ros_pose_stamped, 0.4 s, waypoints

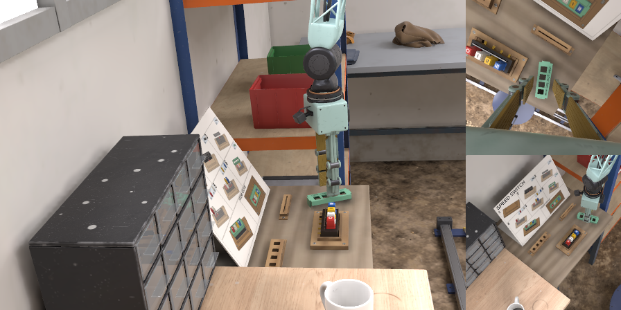R 588 -68 60, 0 1 -100, 37 -93 -1, 56. Camera 501 1430 804, 20 -90 -39, -98 -18 -10
pose: {position: {x: 0.5882, y: -0.0683, z: 0.0603}, orientation: {x: -0.983, y: -0.186, z: 0.000, w: 0.003}}
gripper: {position: 0.0559}

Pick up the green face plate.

pose: {position: {x: 0.5884, y: -0.0679, z: 0.0351}, orientation: {x: -0.982, y: -0.187, z: 0.000, w: 0.002}}
